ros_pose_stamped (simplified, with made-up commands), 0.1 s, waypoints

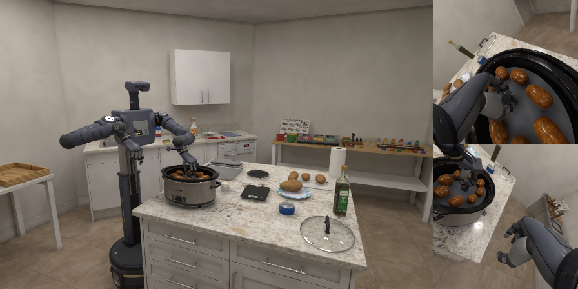R 520 -291 288, 0 -1 -100, 97 26 0, 22, tips 15 21 124, 15 73 126, 7 43 74, -10 40 66, -21 39 59. L 655 -12 173, 0 1 -100, -100 -8 0, 18, tips 20 -30 124, 24 -63 125, 5 -64 124, -10 -43 56, -22 -42 51. Base. Camera 1795 -1041 715, -64 73 -22, 75 66 0
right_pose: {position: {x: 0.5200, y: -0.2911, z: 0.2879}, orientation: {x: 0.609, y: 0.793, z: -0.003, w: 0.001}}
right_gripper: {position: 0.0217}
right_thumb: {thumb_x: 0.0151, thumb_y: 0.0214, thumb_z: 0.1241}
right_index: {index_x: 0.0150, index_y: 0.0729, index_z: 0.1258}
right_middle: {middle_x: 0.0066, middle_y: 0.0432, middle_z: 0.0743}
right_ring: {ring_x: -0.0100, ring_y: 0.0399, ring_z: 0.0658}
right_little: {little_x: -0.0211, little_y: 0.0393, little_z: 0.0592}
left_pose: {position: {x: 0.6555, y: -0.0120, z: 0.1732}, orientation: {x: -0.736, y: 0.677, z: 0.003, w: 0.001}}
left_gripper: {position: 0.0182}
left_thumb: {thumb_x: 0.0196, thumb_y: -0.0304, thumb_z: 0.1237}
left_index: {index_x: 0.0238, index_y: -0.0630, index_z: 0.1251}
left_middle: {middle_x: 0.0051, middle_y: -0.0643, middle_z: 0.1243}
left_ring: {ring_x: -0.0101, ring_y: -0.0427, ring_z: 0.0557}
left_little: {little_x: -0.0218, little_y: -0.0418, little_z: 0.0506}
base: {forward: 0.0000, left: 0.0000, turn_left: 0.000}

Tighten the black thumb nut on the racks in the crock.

right_pose: {position: {x: 0.5203, y: -0.2904, z: 0.2887}, orientation: {x: 0.605, y: 0.796, z: -0.003, w: 0.001}}
right_gripper: {position: 0.0219}
right_thumb: {thumb_x: 0.0151, thumb_y: 0.0215, thumb_z: 0.1241}
right_index: {index_x: 0.0149, index_y: 0.0727, index_z: 0.1258}
right_middle: {middle_x: 0.0066, middle_y: 0.0433, middle_z: 0.0745}
right_ring: {ring_x: -0.0100, ring_y: 0.0398, ring_z: 0.0657}
right_little: {little_x: -0.0216, little_y: 0.0392, little_z: 0.0587}
left_pose: {position: {x: 0.6555, y: -0.0122, z: 0.1734}, orientation: {x: -0.594, y: 0.805, z: 0.003, w: 0.000}}
left_gripper: {position: 0.0029}
left_thumb: {thumb_x: 0.0158, thumb_y: -0.0605, thumb_z: 0.1107}
left_index: {index_x: 0.0213, index_y: -0.0470, index_z: 0.1191}
left_middle: {middle_x: 0.0053, middle_y: -0.0517, middle_z: 0.1188}
left_ring: {ring_x: -0.0106, ring_y: -0.0419, ring_z: 0.0565}
left_little: {little_x: -0.0214, little_y: -0.0418, little_z: 0.0505}
